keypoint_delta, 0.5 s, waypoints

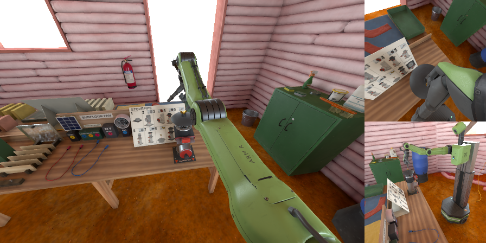R -27 310 596, -55 81 -18, 69 57 46, 39, tips 15 -13 123, 20 42 63, 5 40 64, -12 103 122. Base. Head -18 36. Camera 732, 0 59 81, 100 0 0

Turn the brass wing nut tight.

R457498510669524409586509450t500500500i500500500m500500500r500500500
